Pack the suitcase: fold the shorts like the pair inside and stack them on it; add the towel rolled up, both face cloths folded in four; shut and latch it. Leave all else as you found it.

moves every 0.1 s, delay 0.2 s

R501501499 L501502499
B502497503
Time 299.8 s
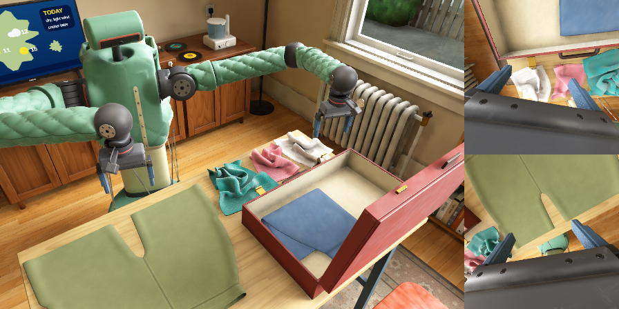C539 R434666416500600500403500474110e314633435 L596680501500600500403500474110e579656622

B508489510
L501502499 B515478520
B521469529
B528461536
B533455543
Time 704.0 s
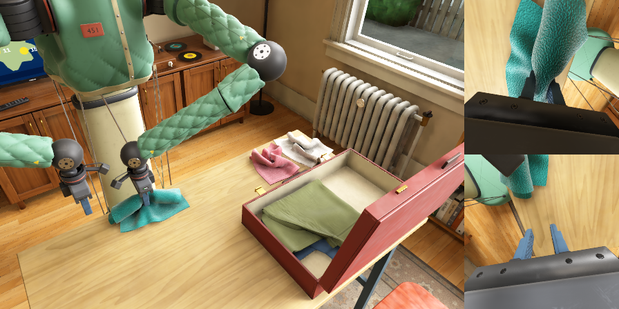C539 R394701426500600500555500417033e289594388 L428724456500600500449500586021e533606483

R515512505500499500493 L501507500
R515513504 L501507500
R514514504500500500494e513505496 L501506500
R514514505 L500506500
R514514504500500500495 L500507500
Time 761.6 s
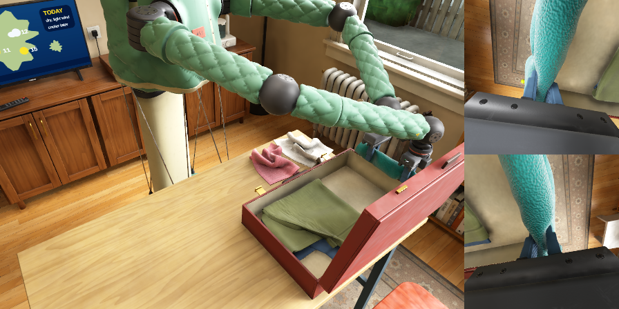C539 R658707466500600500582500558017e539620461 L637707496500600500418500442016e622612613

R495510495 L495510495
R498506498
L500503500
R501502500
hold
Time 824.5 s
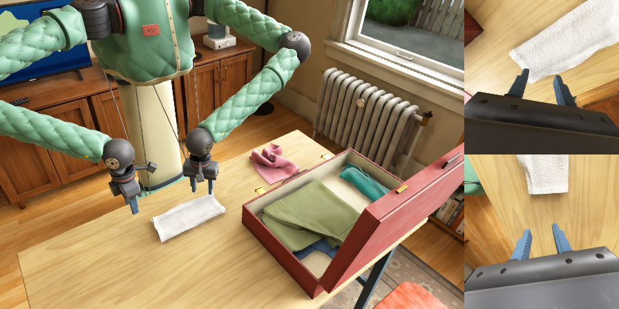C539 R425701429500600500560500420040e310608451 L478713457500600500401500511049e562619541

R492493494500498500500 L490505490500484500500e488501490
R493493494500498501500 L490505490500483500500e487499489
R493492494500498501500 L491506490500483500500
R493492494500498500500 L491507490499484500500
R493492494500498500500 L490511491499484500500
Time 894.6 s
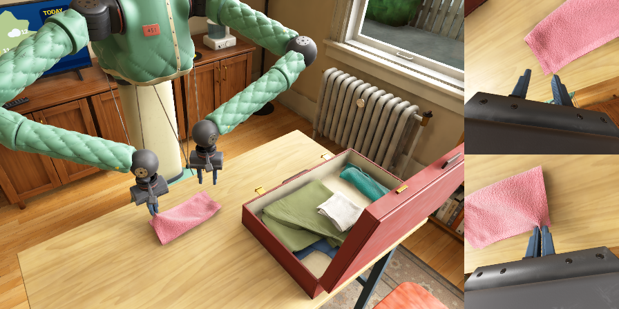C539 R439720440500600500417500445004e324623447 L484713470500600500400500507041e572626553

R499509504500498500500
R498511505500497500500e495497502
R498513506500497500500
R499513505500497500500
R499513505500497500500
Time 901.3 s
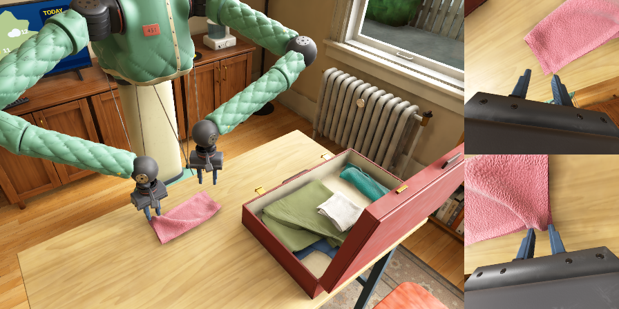C539 R437730445499600500422499438026e324626447 L483713470500600500400500507041e572626553

R499483498
R496475495500498500500
R492470491500496500500
R488471485500494500500
R487477483501494501500e477483508
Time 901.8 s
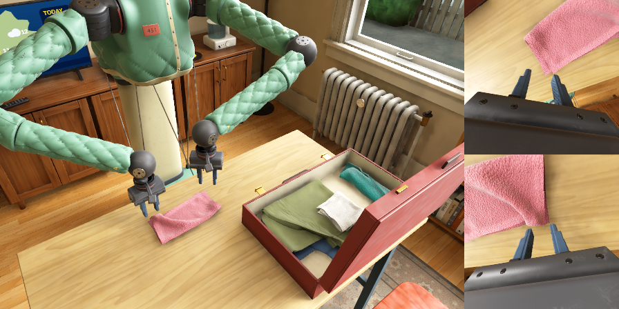C539 R435720443500600500423500436033e319621449 L483713470500600500400500507041e572626553

R493487488501496500500e484487506
hold
R501501500
hold
R500501499
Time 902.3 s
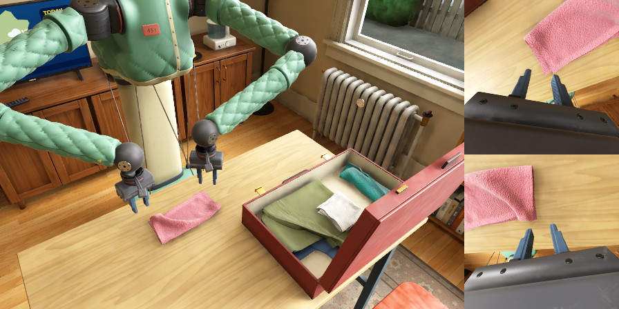C539 R430711438500600501428500431033e314617450 L484713470500600500400500507041e572626553

R497498495500499501500 L500501497500497500500
R493493491500497501500 L498501494500494500503
R488489486500495500500 L495502491500491500500
R485486483500494500500 L493502489500488500500
R486484482499494500500 L491502487500487500500
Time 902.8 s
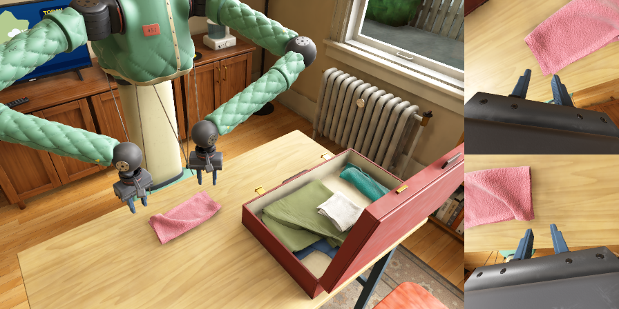C539 R427709435499600501430500428033e311615451 L483713468500600500400500501041e570627551

R487484482499494500500 L491502486500486500500
R489485483500493500500 L489502486500486500500e486501486
R490486484500493501500 L488502485500485500500e486499486
R492486485500493501500 L485504484499485500500e483503485
R493486484500493500500 L484506482499484500503e481504484
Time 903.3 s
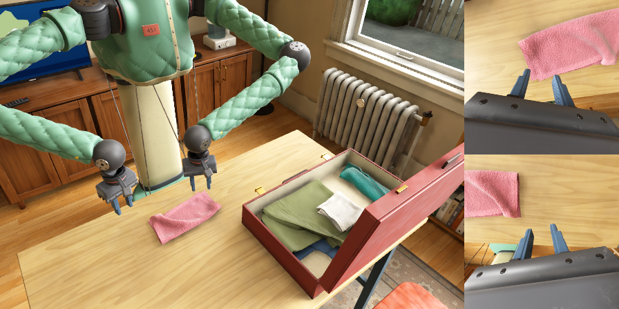C539 R419700426500600500440500420033e305612455 L477713461500600501403500476044e563629545

R494487485500493500500 L483507482500484501500
R495488487500493500500 L484509482500485501500
R497488489500494500500 L485513484500486500500
R498489490500495501500 L487517486500488500500
R500492493500496501500 L491523490499491500500
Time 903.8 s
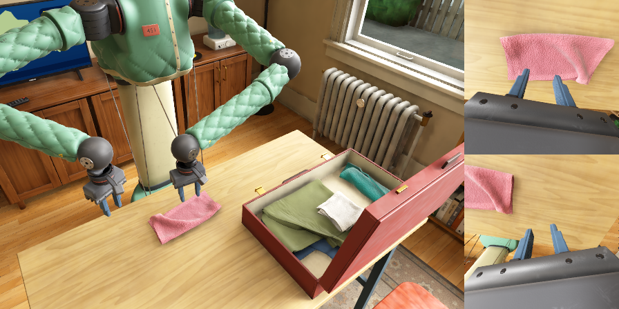C539 R415692418500600500451500413033e302609456 L467716452500600500414500448047e553635538

R502496496500497500500 L495527494499494500500e487510494
L499525498
L500518500500499500500
L501510499
hold
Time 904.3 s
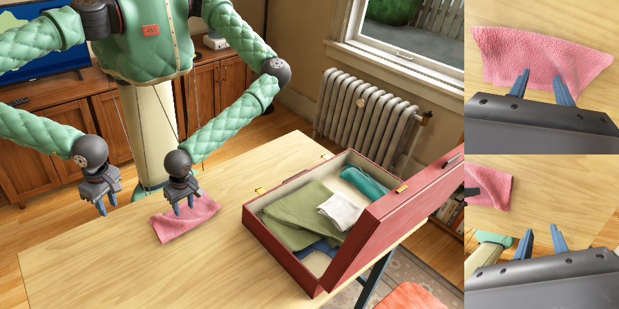C539 R414689416500600500455500410033e302609456 L463728448500600500422500438047e547642536

hold
hold
L501502500
R501501500 L501504500
L501505500
L501505500
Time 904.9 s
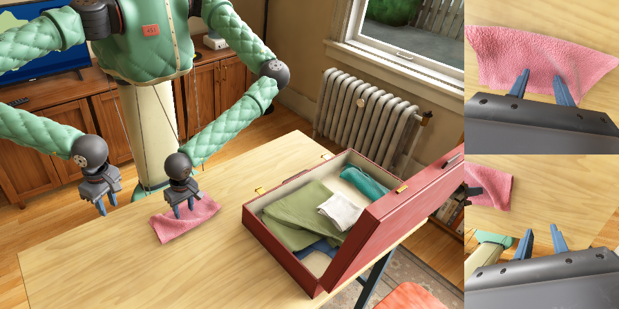C539 R414689416500600500455500411033e302609456 L463729448500600500422500438047e546642536

L501505500
L501505500
L501506499
L501506499
L501505500500500500497
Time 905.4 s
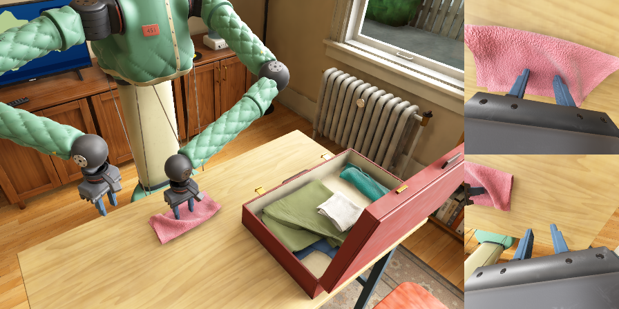C539 R414689416500600500455500411033e302609456 L463731448500600500422500438047e546643536

L502505500
L502505500500500500492
L502505500
hold
L501505500
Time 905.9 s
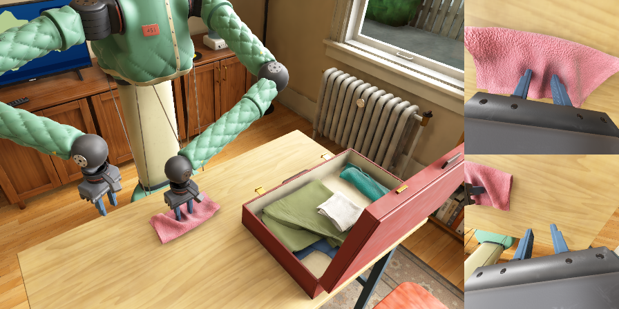C539 R414689416500600500455500411033e302609456 L463732448500600500422500438038e546644536

L501506500500500500494
hold
L502505500
hold
L502505500501500500492
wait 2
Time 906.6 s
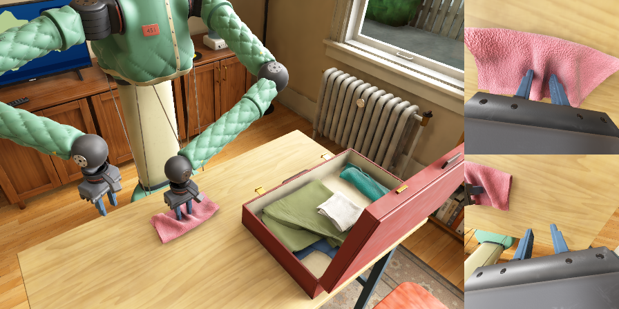C539 R414689416500600500455500411033e302609456 L463732448500600500422500438025e545644536

hold
L502505500500500501494
hold
hold
hold
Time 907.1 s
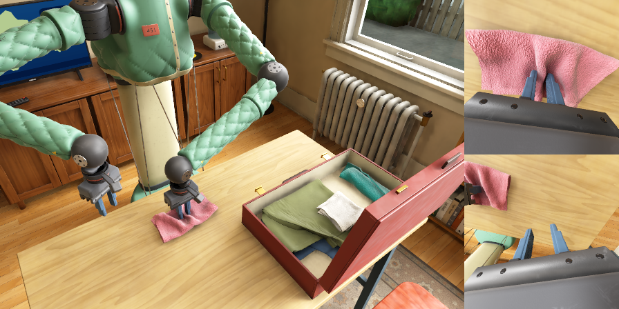C539 R414689416500600500455500411033e302609456 L463732448499600500421500438020e546644536

L502506500500500500490
L502505500500500500490
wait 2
L501505500500499500496
L501505500500499500504
hold
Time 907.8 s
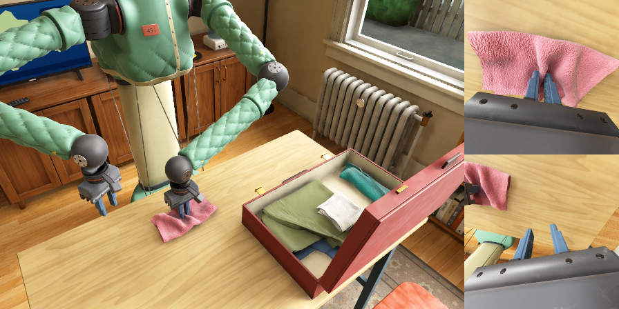C539 R414689416500600500455500411033e302609456 L463732448500600500422500438011e546644536

hold
L502505500500500500490
hold
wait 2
L501506500
hold
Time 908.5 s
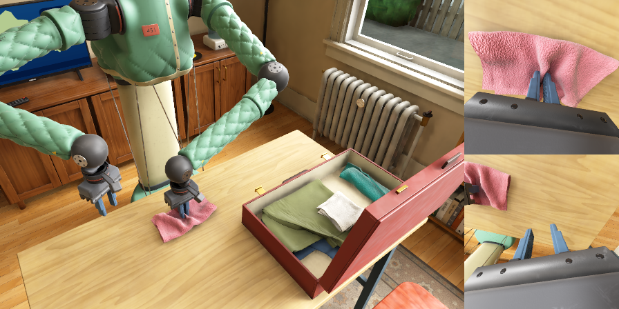C539 R414689416500600500455500411033e302609456 L463732448500600500422499437008e546644536

L501505500
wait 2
L501499500
L502492500501501500500
L502483500
L501475500
L501472500e505479496
L502473500
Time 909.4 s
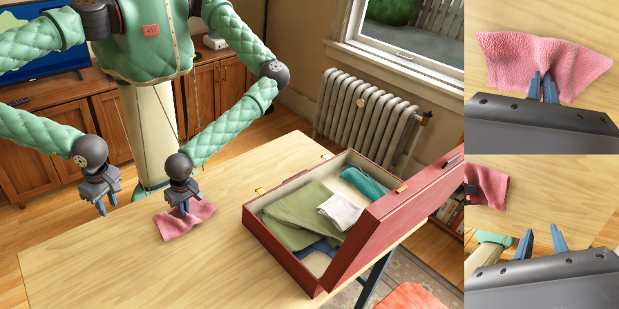C539 R414689416500600500455500411033e302609456 L463726448500600500421500438008e548641536

L502472500
L503473499501501500500
L503472499
L502473500500501500500e503480496
Re492495505 L503474499e503478496
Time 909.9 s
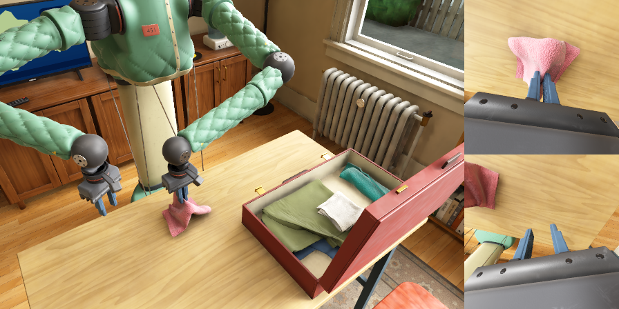C539 R414689416500600500455500411033e302609456 L464710448500600501421500439008e551632536

L503473499500501500500
L505473500
L508475500500501500500
L510475500500502500500
L512475500
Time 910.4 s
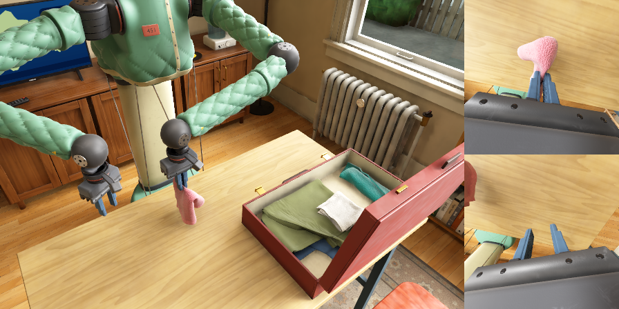C539 R414689416500600500455500411033e302608456 L465695448500600500420500440008e554623536

L515475501501501500500
L515477501501501500500e508482504
L513481500e506481502
L510487500500501500500
L506496500
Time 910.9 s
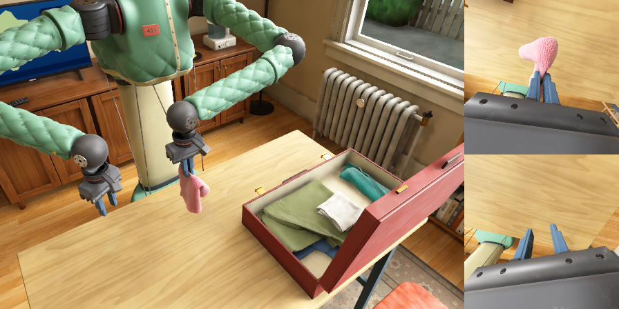C539 R414689416500600500455500411033e302608456 L472680448500600500419501441008e559615538

L503499500
hold
L501502500500501500500
hold
hold
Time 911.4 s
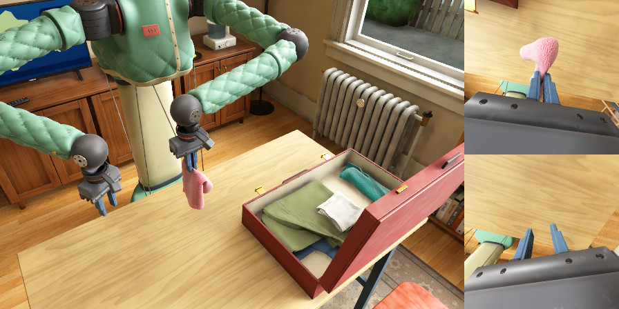C539 R414689416500600500455500411033e302608456 L473678448501600500419501442008e560614539

hold
hold
hold
hold
hold
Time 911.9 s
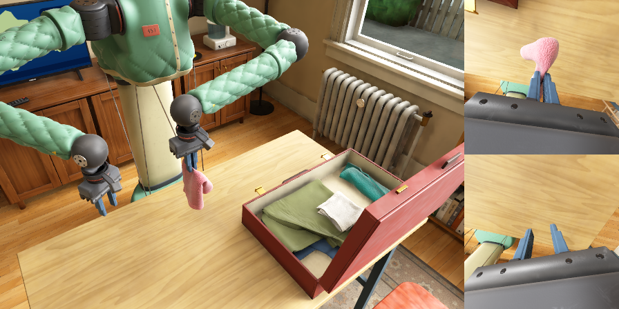C539 R414689416500600500455500411033e302608456 L473678449501600500418501442008e560614539

hold
hold
hold
hold
hold
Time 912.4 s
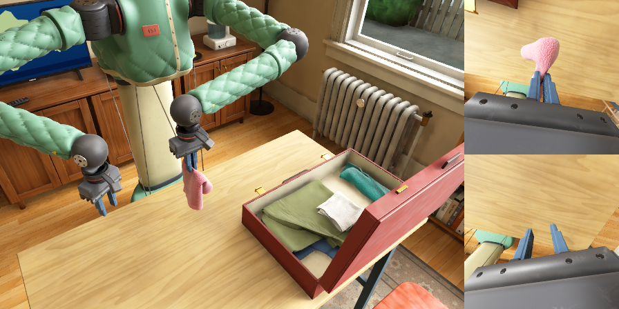C539 R414689416500600500455500411033e302608456 L473678449501600500418501442008e560614539

hold
hold
hold
hold
hold
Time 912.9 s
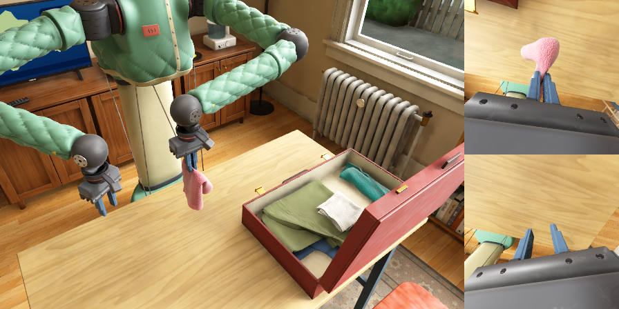C539 R414689416500600500455500411033e302608456 L473678449501600500418501442008e560614539

hold
hold
L510499500
L520497501
L531495503500501501500
L538495504
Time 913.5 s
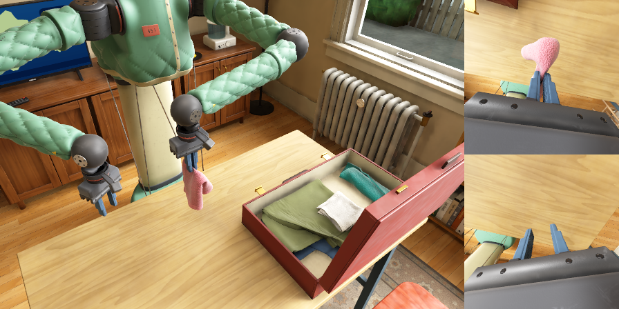C539 R414689416500600500455500411033e302608456 L476677449501600500418501442008e562614541

L541494504
L540495504e517489516
L541496505500501500500e518489518
L540497505e519492521
L540498505e516493518
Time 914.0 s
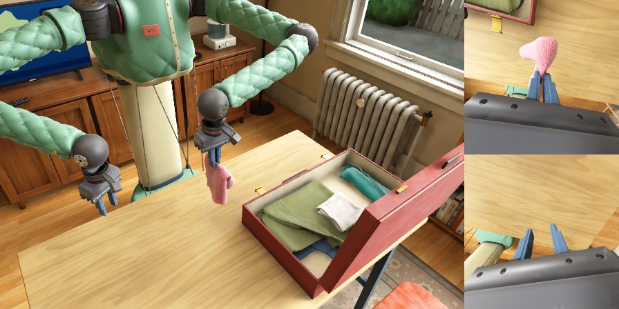C539 R414689416500600500455500411033e302608456 L496674451500600500418500443008e573611551

L541499505e516493519
L542500505500501500500e516495520
L541501506e516495521
L542502506e516495522
L541502505e514494520
